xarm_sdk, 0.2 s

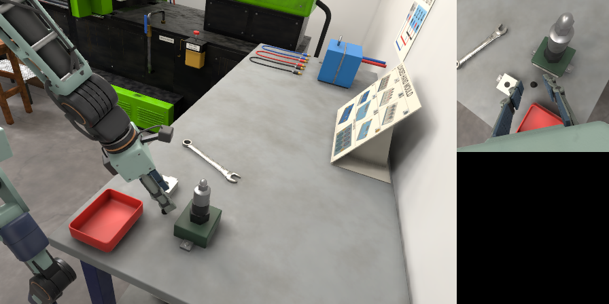R 451 288 914, 26 36 -90, 81 -59 0, 52. Camera 758 -82 1413, -33 73 -60, 85 51 14
arm.set_servo_cartesian([450.6, 288.0, 914.0, -179.8, -26.3, 54.0])
arm.set_gripper_position(319)

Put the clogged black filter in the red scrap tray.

arm.set_servo_cartesian([450.6, 287.9, 905.0, -179.8, -26.4, 54.0])
